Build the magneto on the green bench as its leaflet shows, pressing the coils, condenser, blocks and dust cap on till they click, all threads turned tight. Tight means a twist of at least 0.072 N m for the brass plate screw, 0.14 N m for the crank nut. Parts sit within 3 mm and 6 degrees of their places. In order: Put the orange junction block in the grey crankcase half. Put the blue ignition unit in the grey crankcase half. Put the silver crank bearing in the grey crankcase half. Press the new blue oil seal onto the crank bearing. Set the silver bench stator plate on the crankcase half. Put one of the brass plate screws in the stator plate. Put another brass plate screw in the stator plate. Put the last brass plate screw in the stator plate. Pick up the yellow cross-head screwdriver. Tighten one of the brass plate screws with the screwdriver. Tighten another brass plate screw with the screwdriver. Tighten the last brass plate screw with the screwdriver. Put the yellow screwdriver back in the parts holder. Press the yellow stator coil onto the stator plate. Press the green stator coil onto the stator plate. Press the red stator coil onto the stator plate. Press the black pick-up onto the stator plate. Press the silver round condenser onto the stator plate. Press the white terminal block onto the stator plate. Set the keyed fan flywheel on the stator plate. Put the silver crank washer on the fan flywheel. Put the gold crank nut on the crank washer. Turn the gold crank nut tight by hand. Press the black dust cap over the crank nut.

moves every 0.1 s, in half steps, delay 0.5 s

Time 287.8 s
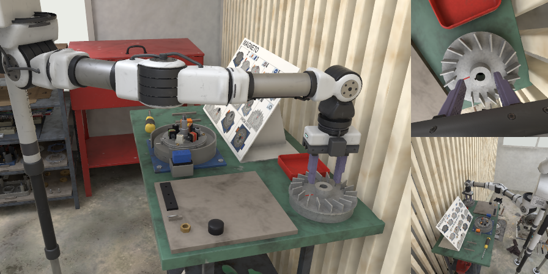C525 R569617437500600500600500506050e479556427

R500516500
R500508500
hold
R500500500500500500460
R500500500500500500460
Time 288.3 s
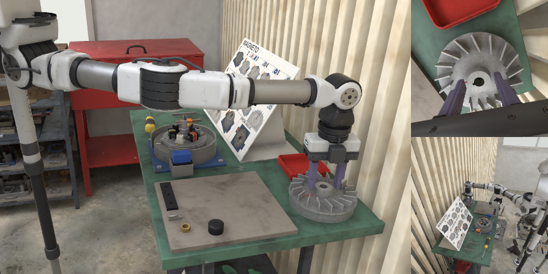C525 R570623438500600500600500505050e480559428

R500500500500500500460
hold
hold
R500500500500500500460
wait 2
R500486500
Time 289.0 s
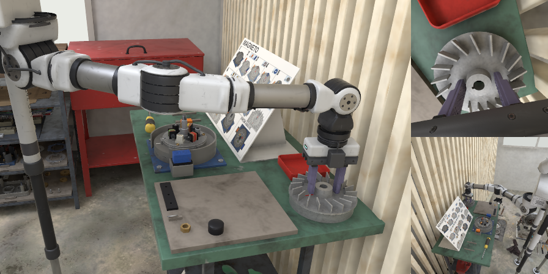C525 R570624438500600500600500505043e480560428

R499470501
R487444509
R472420523
R450406538
R436416548
R426432555
R421444559
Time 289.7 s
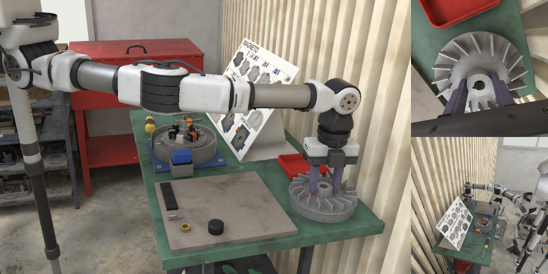C525 R569622438499600500600501505040e479558427

R418448562
R417452563
R418456562
R417458563
R417460563
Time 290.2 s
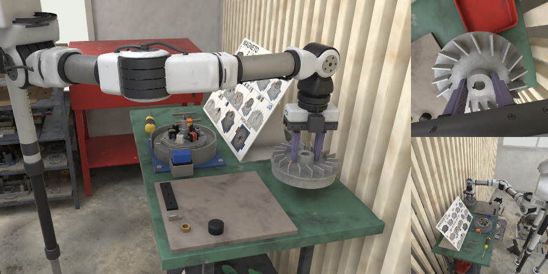C525 R554605449500600499600500505040e470547414

R415464565
R415466565
R414468566
R415470565
R414474566
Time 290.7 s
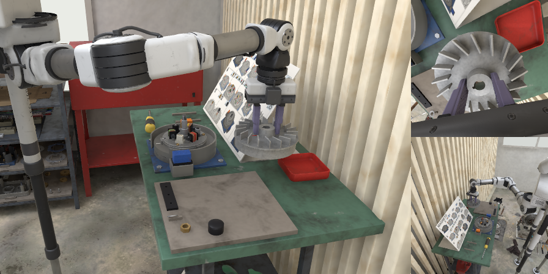C525 R533596464500600499600500505040e462540407

R414476566
R414480566
R417484563
R421492559
R440502547
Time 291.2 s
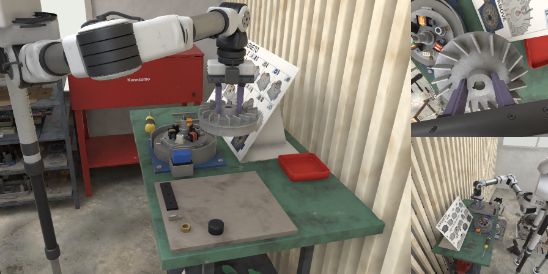C525 R511591480500600499600500505040e459534406

R460508534
R482504516
hold
hold
hold
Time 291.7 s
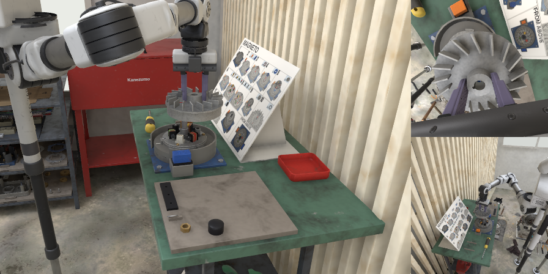C525 R489589495500600499600500505040e461530410

hold
R499500501
R497510503500502500500
R497520503500504500500
R500526500
R500526500
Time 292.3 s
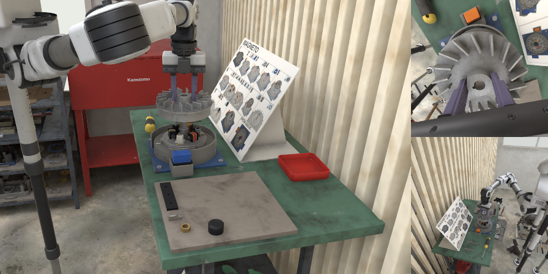C525 R486592498500600499600500505040e463530411

R500524500
R497518500
R497516500
R497510500
R500506500
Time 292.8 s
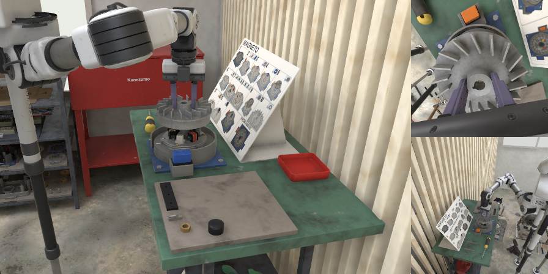C525 R486599499500600499600500503040e464533412

R500508500
R499508501
R497508500
R497506500
R499502501
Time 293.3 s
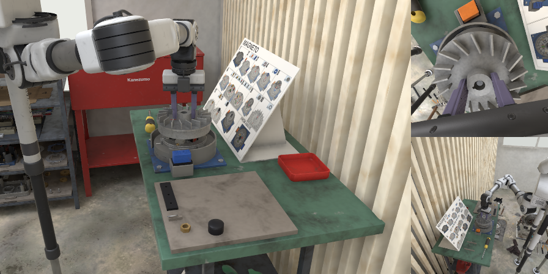C525 R486605499500600499600500503040e465536412

R499500501
hold
R499496499
hold
hold
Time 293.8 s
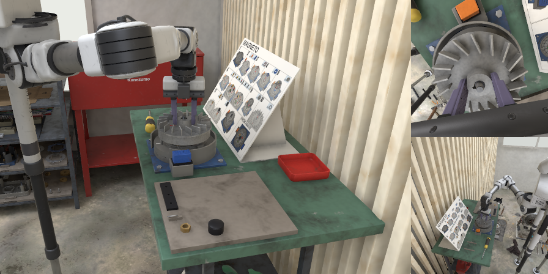C525 R486609499500600499600500503040e466538412

R499504501500500500510
R499504501500500500509
hold
hold
hold
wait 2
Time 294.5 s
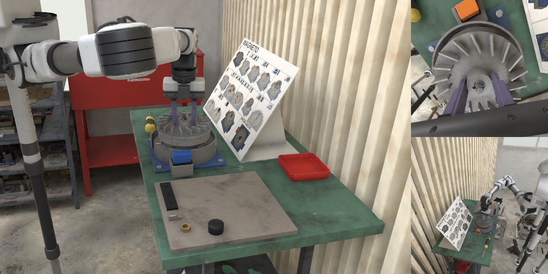C525 R486609499500600499600500503040e466538412

hold
R500474500
R500448494
R498442477500510500500
R498452456500524500500
R497470432500532500500e441492448
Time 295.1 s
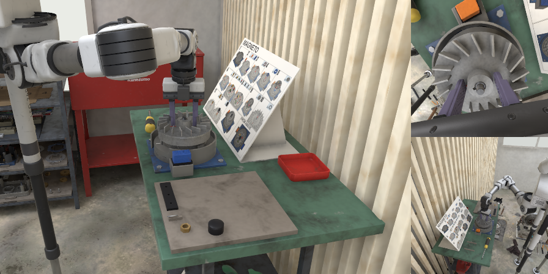C525 R485610499500600499600500503049e466538412

R496488416500536500483
R495502409500538500500
R497508408500540500500
R497514408500540500500
R495518409499538501500
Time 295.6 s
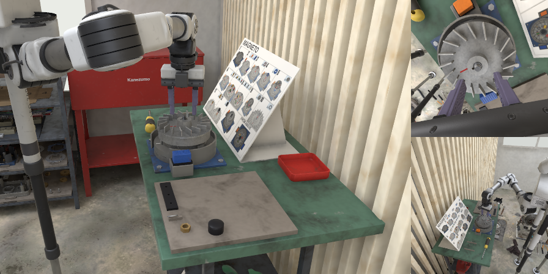C525 R485598490500600499599500489049e457533405

R495520409499538501500
R496520411500538500500
R496522411500538500500
R496526411500540500500
R496528411499540499500
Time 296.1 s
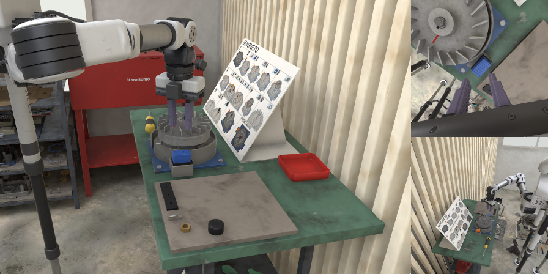C525 R484601467500600500589500455032e436534391

R496530414500538500500
R496530414500538500500
R496532414499538501500
R496536416497538500500
R497538426499536499500
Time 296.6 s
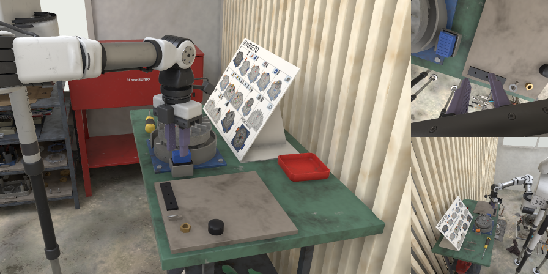C525 R484607443500600500568500427032e417537383

R498536445500528500500
R497530465500520500500
R498518483
hold
hold
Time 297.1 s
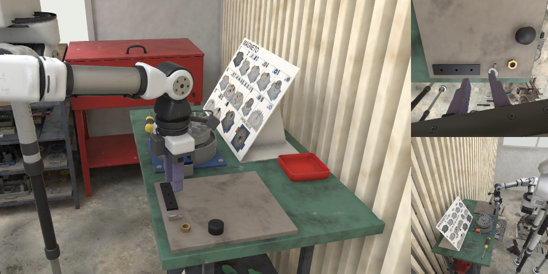C525 R483616422500600500539500408032e404541381

R501500501
hold
hold
R500526500
R503546500
R501542501
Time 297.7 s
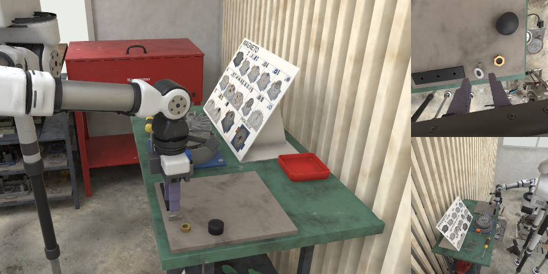C525 R483620417500600500531500405032e402543381

R500520500
R500508500
R500504500
R500504500
hold
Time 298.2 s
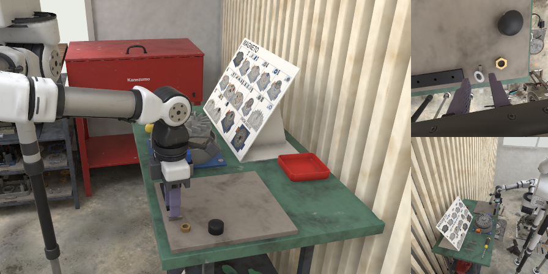C525 R483626417500600500531500405032e404547380

hold
R500498500500502500496
hold
hold
hold
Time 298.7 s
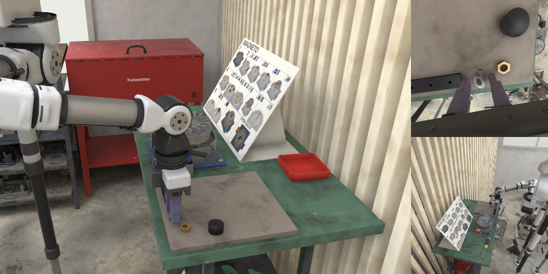C525 R483628417500600500531500405032e404547380

R500500500500500500496
hold
R500500500500500500496
hold
R500500500500498500496
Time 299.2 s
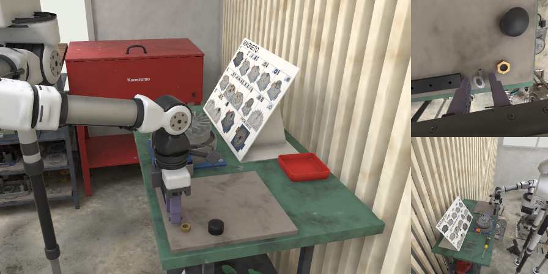C525 R483628417500600500530500405028e404547380

hold
R500500500500500500496
hold
R500502500500500500496
hold
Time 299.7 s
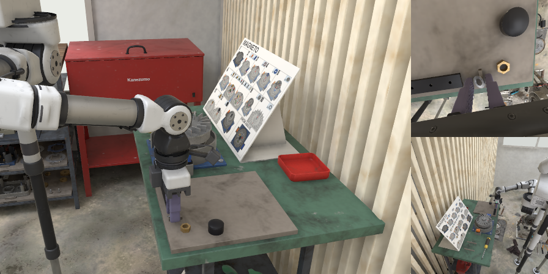C525 R483628417500600500531500405018e404547380

hold
R499502501500500500497
R499502501500500500497
R499502501500498500497
R499502501500498500497
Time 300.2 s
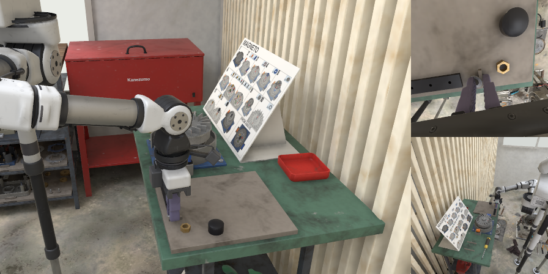C525 R483628417500600500531500405013e404547380

R499502501500498500497
R499502501499498499497
R499502501499498499497
R499502501500498500497
R499502501500498500497
R499502501500498500497
R499502501500498500497
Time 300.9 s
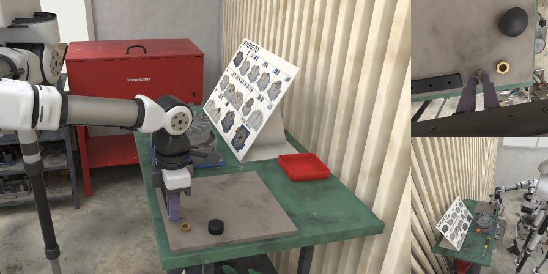C525 R483628417499600500530500405013e404547380

R499502501500498500497
R499502501499498499497
R499502501499500499497
hold
R499502501500498500497
hold
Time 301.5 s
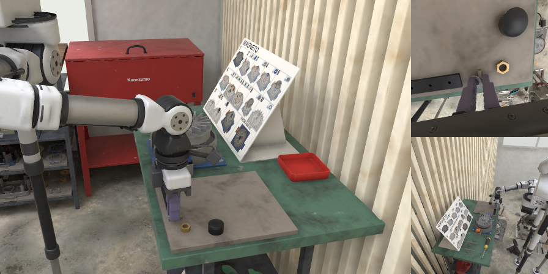C525 R483628417499600500530500405012e404547380

hold
hold
hold
R499502501500498500497
hold
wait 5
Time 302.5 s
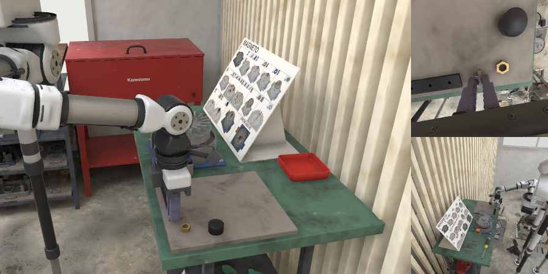C525 R483628417499600500530500405012e404547380

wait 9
R497502503500498497497
hold
hold
hold
hold
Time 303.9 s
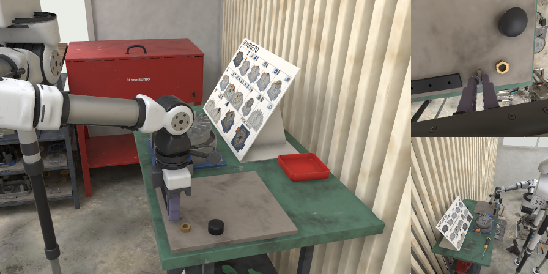C525 R483628417499600500530500405011e404547380

hold
hold
hold
hold
hold
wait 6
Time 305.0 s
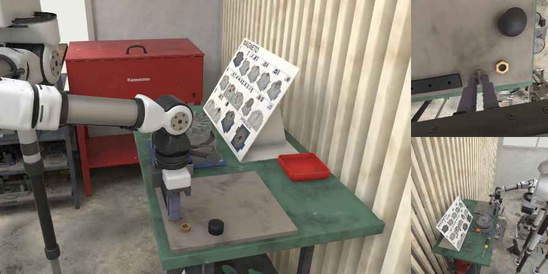C525 R483628417499600500530500405011e404547380

hold
hold
hold
hold
hold
hold
R498500504500498500521
R498498504
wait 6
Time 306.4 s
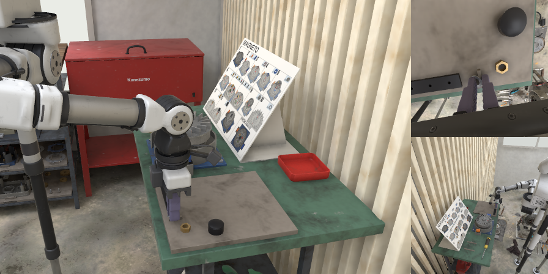C525 R483628417499600500530500405013e404547380

R500484500
R500472500
R500476500502512496500
R499490501502524493500
R499498501502532490500
R500500503500534489500e477510499
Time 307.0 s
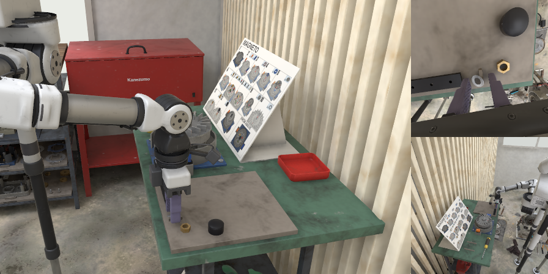C525 R483627417499600500531500405032e404546380

R500500503500536489500
R500500503500538489500
R500498503500538489500
R497498503500536489500
R498498504498536489500
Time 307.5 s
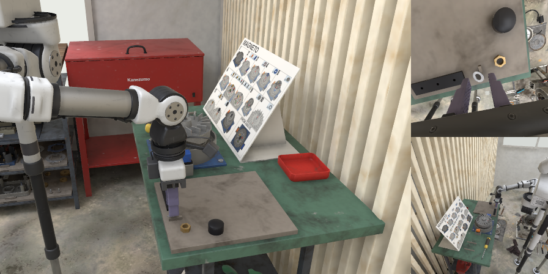C525 R483623418505600500514500401032e399546380

R500500503498538489500
R500500503496538490500
R499500501496536490500
R498500504495536488500
R498500504493536490500
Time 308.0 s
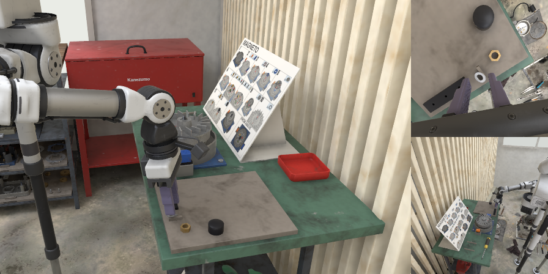C525 R482623418515599497480500402032e395546380

R500498503495538491500
R500498503495538491500
R500500503493536493500
R498500504490536493500
R497500503490538493500
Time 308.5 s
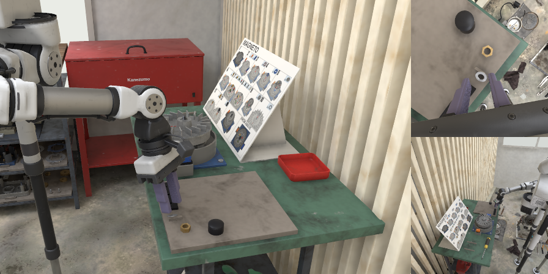C525 R482623419522597487449500414032e395547380

R498500504492538494500
R500500503492536494500
R500498503490536495500
R498498504490536495500
R500500503489534497500
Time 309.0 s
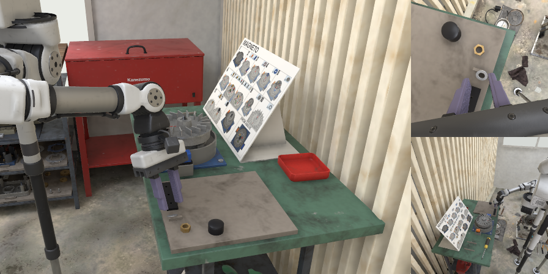C525 R482623420523593472423500436032e402548380

R499500501492528497500
R499500501494520500500
R499500501497510500500
R500500500
hold
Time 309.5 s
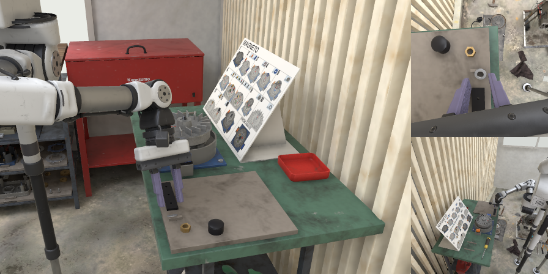C525 R482622421516590458407500464032e414549381

R500500500500500500500
R501502499
R503516492
R505530485
R505530485
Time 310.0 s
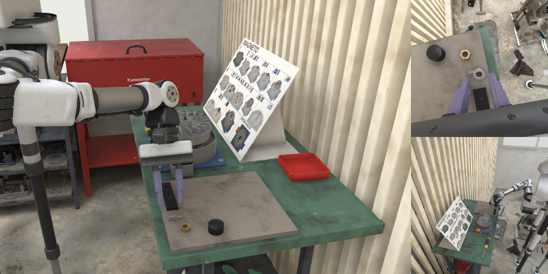C525 R482622421511588453403500476032e418550382

R503520489
R502510493
R500506497
hold
hold
R500502497500500500496
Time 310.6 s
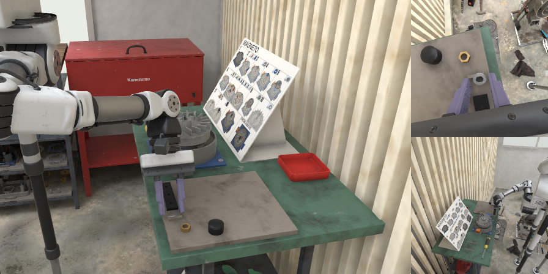C525 R483628418511588453403500476032e417552381

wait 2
R499502499501502501496
hold
R499504499499500501496
R497504497499500501500
R499504499500500500496
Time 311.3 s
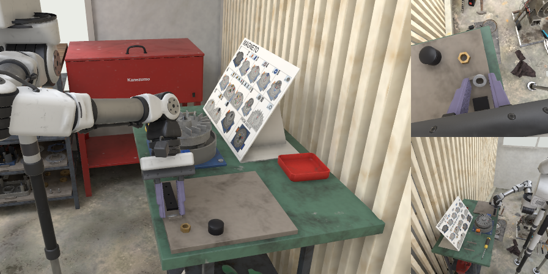C525 R483628418512588453403500476028e417553381

hold
hold
R500490497
R500474500
R501460510503490503500
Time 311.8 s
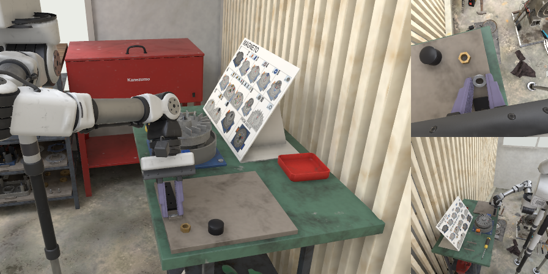C525 R483628418512588453403500476023e417553381

R502456523506478503500
R506458536508470503500
R505462547508466503500
R506466554510464505500
R505470558510464505500
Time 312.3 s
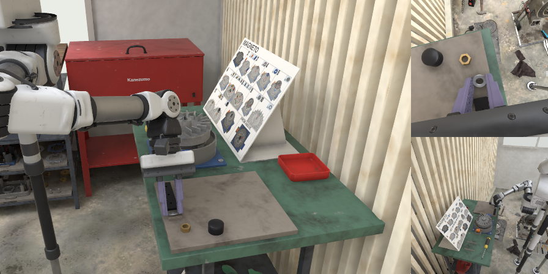C525 R483625418512588454403500475022e416550381

R505472558510464505500
R506474560508464506500
R505476561510464507500
R505480561508464509500
R503480562507464507500
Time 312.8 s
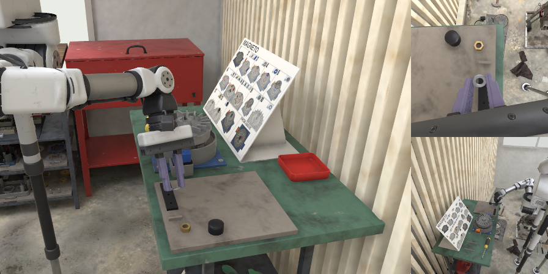C525 R484614429520591465414499449022e415545382

R503480562507464507500
R503482562508464509500
R503484562507464510500
R503484562505464509500
R502484564504464510500
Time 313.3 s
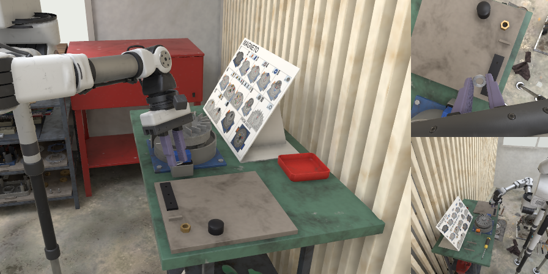C525 R485608445523595479435499424022e421543383

R502486564504464510500
R503486562504464510500e557506524
R500486562504464510500e557508526
R500488562501464510500
R500490562501464510500
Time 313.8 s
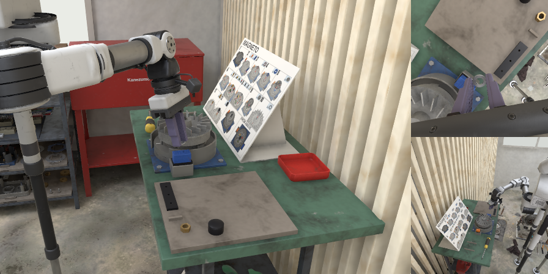C525 R485603461520598492464500407022e432543387

R500490562501464510500
R500492562500464511500
R502494561498464510500
R502498561498464510500
R501502557498466510500
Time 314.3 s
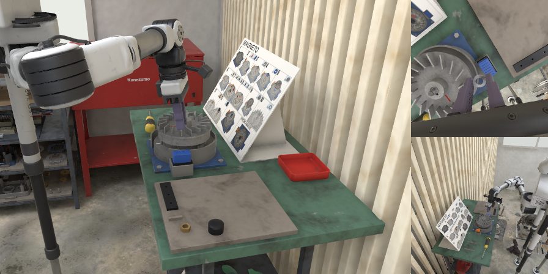C525 R485600478512599499496499400022e448543395

R501506543498474507500
R500512527498482504500
R498510513
hold
hold
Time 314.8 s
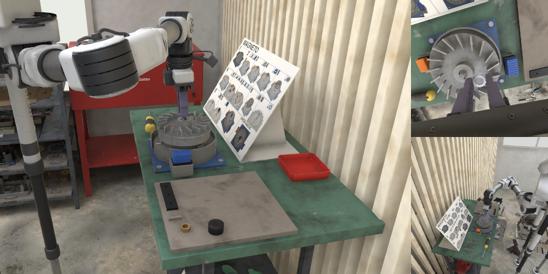C525 R485598494503600500528499404022e463542407

hold
R503506500
R503510500
R503512500
R501510499
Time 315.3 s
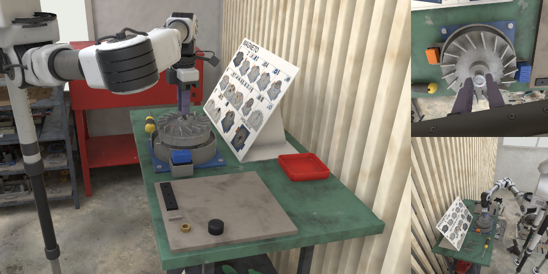C525 R485600499500600499539499408022e466543411

R500510500
R500512500
R500512500
R500512500
R500508500
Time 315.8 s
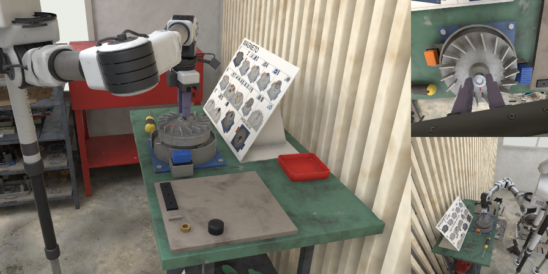C525 R486602499500600499539499408022e466544411

R500506500
R500504500
hold
hold
R500502500500498500510
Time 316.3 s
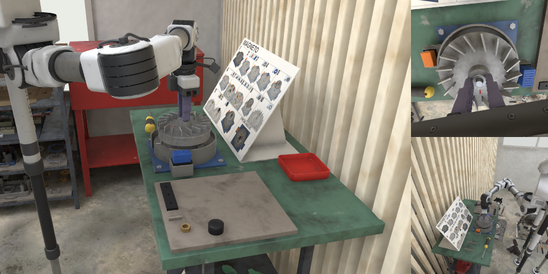C525 R486605499500600499539499408022e467546411

R500502500500498500507
hold
hold
hold
hold
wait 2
